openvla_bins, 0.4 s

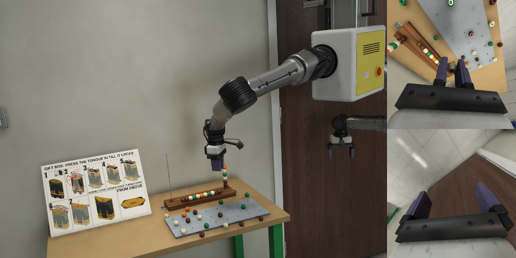R 748 133 1911, 9 97 24, -99 5 16, 94. L 102 160 1581, 9 97 24, -40 25 -88, 19. Base. Camera 1503, -9 -97 -24

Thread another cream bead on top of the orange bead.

128 128 128 128 128 128 255 136 70 172 130 159 134 43 128 128 128
